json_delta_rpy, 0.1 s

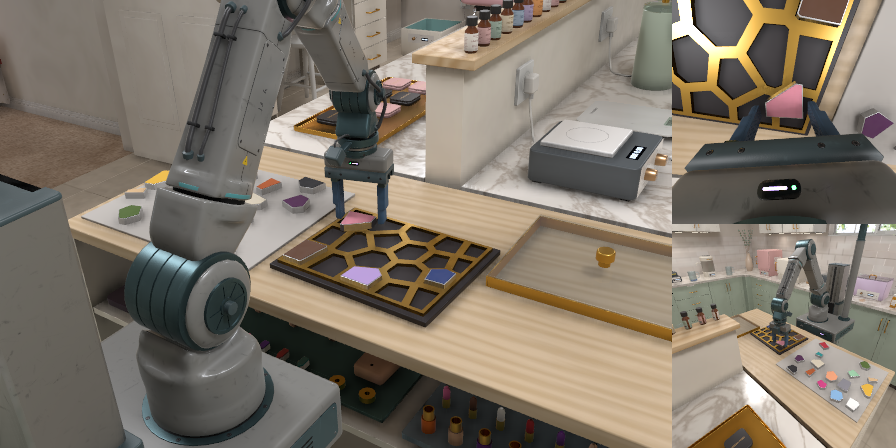R 528 74 38, 0 0 -100, -24 97 0, 68. Camera -381 -544 609, 71 53 -47, 57 -82 -5

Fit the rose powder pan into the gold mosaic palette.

{"arm": {"grip": 0.25}}
